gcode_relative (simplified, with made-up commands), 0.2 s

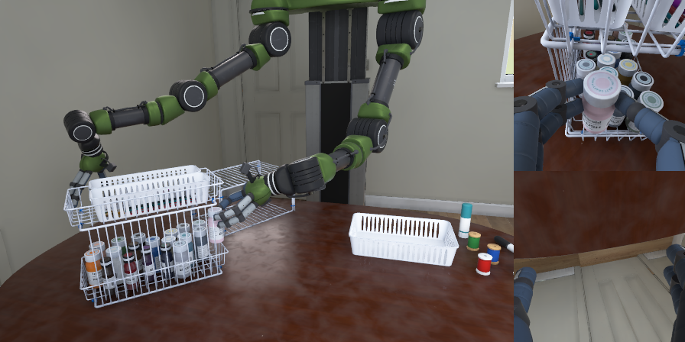R 594 -671 857, 20 -15 -97, 98 1 20, 126, tips 0 -75 146, 12 74 147, -12 74 147. L 686 -183 883, 57 -71 -42, -78 -63 0, 27, tips 0 22 145, 12 -22 147, -12 -21 147. Camera 1433 190 1234, -90 -33 -28, -33 94 -4

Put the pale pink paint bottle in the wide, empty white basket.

T2 G91 G1 X-22.4 Y31.4 Z5.8 A-0.1 B0.1 C0.3 S12.2
